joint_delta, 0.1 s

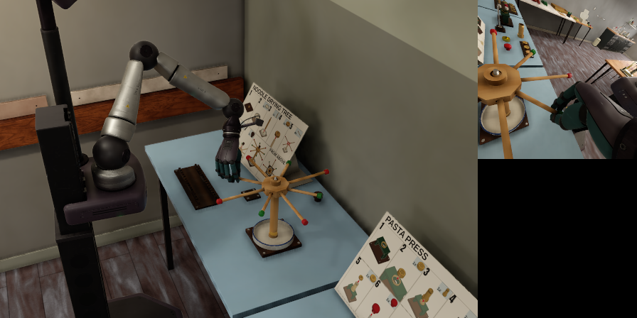R joints -53 50 -59 101 6 65 129, 468 -39 1001, 16 -13 -98, -62 -78 1, 7, tips 14 37 125, 22 57 127, 5 61 126, -13 50 120, -28 66 109. Torso joints 740. Base. Camera 15 -1545 2115, 24 80 -55, 96 -30 0

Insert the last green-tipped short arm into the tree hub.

R498499499502499500500493t500515495i500495498m500492497r500501500l500500500 B500500500
